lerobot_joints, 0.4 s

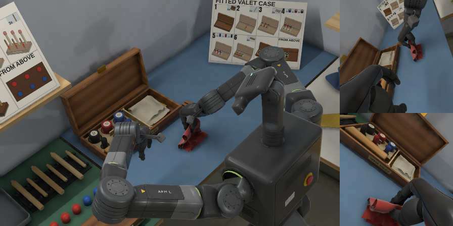R joints 92 39 -93 125 47 -85 88, 455 -101 76, 0 0 -100, 100 0 0, 0, tips 14 34 125, 24 47 125, 6 48 125, -10 43 56, -22 42 51. L joints 140 54 -130 118 -65 41 173, 431 158 182, 0 0 -100, -53 85 0, 43, tips 15 -18 124, 24 -76 125, 6 -76 125, -10 -40 66, -21 -40 59. Torso joints 230. Base. Camera -484 926 1496, 51 -51 -69, -73 -68 -5
{"right_j1.pos": 92.4, "right_j2.pos": 39.3, "right_j3.pos": -93.2, "right_j4.pos": 124.6, "right_j5.pos": 47.4, "right_j6.pos": -85.1, "right_j7.pos": 88.0, "right_grip.pos": 0, "right_thumb_x.pos": 14.1, "right_thumb_y.pos": 34.4, "right_thumb_z.pos": 124.8, "right_index_x.pos": 24.3, "right_index_y.pos": 47.2, "right_index_z.pos": 124.7, "right_middle_x.pos": 6.5, "right_middle_y.pos": 48.1, "right_middle_z.pos": 125.0, "right_ring_x.pos": -9.7, "right_ring_y.pos": 43.0, "right_ring_z.pos": 55.6, "right_little_x.pos": -21.9, "right_little_y.pos": 41.6, "right_little_z.pos": 50.7, "left_j1.pos": 139.6, "left_j2.pos": 54.3, "left_j3.pos": -129.7, "left_j4.pos": 118.5, "left_j5.pos": -65.0, "left_j6.pos": 40.7, "left_j7.pos": 172.6, "left_grip.pos": 45, "left_thumb_x.pos": 15.1, "left_thumb_y.pos": -17.7, "left_thumb_z.pos": 124.2, "left_index_x.pos": 23.9, "left_index_y.pos": -75.5, "left_index_z.pos": 125.3, "left_middle_x.pos": 6.0, "left_middle_y.pos": -75.7, "left_middle_z.pos": 124.9, "left_ring_x.pos": -9.8, "left_ring_y.pos": -40.0, "left_ring_z.pos": 66.0, "left_little_x.pos": -21.2, "left_little_y.pos": -39.5, "left_little_z.pos": 59.0, "t1.pos": 229.6, "forward.pos": 0.0, "left.pos": 0.0, "turn_left.pos": 0.0}

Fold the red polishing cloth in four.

{"right_j1.pos": 91.1, "right_j2.pos": 39.5, "right_j3.pos": -93.9, "right_j4.pos": 126.9, "right_j5.pos": 45.6, "right_j6.pos": -86.1, "right_j7.pos": 90.0, "right_grip.pos": 0, "right_thumb_x.pos": 18.3, "right_thumb_y.pos": 66.3, "right_thumb_z.pos": 110.8, "right_index_x.pos": 19.2, "right_index_y.pos": 33.9, "right_index_z.pos": 118.2, "right_middle_x.pos": 4.4, "right_middle_y.pos": 34.7, "right_middle_z.pos": 116.9, "right_ring_x.pos": -9.8, "right_ring_y.pos": 43.2, "right_ring_z.pos": 55.5, "right_little_x.pos": -21.5, "right_little_y.pos": 41.3, "right_little_z.pos": 51.4, "left_j1.pos": 139.6, "left_j2.pos": 54.3, "left_j3.pos": -129.7, "left_j4.pos": 118.5, "left_j5.pos": -65.0, "left_j6.pos": 40.7, "left_j7.pos": 172.6, "left_grip.pos": 45, "left_thumb_x.pos": 14.8, "left_thumb_y.pos": -17.6, "left_thumb_z.pos": 123.7, "left_index_x.pos": 23.1, "left_index_y.pos": -75.9, "left_index_z.pos": 124.7, "left_middle_x.pos": 6.1, "left_middle_y.pos": -76.2, "left_middle_z.pos": 124.8, "left_ring_x.pos": -9.8, "left_ring_y.pos": -40.0, "left_ring_z.pos": 65.5, "left_little_x.pos": -21.0, "left_little_y.pos": -39.6, "left_little_z.pos": 59.0, "t1.pos": 229.6, "forward.pos": -0.1, "left.pos": 0.0, "turn_left.pos": 0.0}
